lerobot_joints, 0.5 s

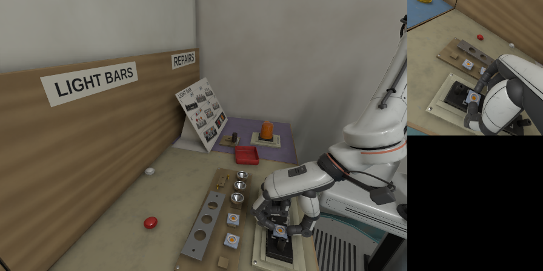R joints -77 3 125 -61 45 89, 265 478 38, -4 11 -99, 97 26 -1, 13, tips 24 42 155, 25 89 157, 9 64 91, -14 59 82, -31 59 74. Torso joints 380. Base. Camera 238 851 471, 50 -74 -45, -83 -56 0
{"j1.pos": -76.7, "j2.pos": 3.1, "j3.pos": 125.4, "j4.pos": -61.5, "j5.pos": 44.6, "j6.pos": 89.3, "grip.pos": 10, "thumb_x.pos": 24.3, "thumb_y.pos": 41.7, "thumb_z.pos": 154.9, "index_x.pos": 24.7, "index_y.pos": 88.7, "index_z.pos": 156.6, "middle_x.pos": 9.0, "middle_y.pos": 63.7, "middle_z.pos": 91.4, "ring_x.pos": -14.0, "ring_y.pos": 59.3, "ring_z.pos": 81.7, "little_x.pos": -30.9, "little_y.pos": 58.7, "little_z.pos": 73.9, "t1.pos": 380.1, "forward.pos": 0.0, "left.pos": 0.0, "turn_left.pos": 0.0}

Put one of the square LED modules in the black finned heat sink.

{"j1.pos": -76.4, "j2.pos": 3.2, "j3.pos": 126.5, "j4.pos": -62.5, "j5.pos": 42.5, "j6.pos": 92.2, "grip.pos": 0, "thumb_x.pos": 25.1, "thumb_y.pos": 45.4, "thumb_z.pos": 153.5, "index_x.pos": 25.7, "index_y.pos": 85.5, "index_z.pos": 155.5, "middle_x.pos": 9.0, "middle_y.pos": 63.8, "middle_z.pos": 91.4, "ring_x.pos": -14.2, "ring_y.pos": 59.6, "ring_z.pos": 81.6, "little_x.pos": -30.4, "little_y.pos": 58.7, "little_z.pos": 73.7, "t1.pos": 380.1, "forward.pos": 0.0, "left.pos": 0.1, "turn_left.pos": 0.0}
